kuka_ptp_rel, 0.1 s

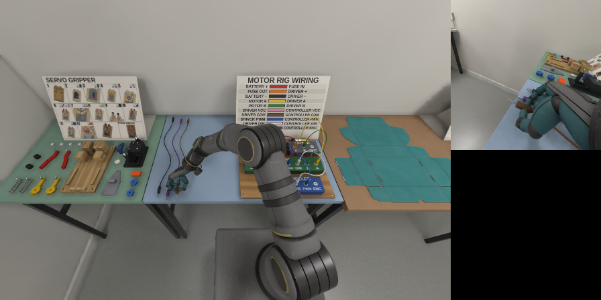R joints -18 53 19 89 -138 -51 101, 334 348 23, -52 1 -86, 2 100 -1, 1, tips 15 31 90, 15 52 91, 5 37 55. Torso joints 556. Base. Head 0 52. Camera 15 159 701, 62 0 -79, 0 -100 0

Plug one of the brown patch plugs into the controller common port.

GRIP(0.0)
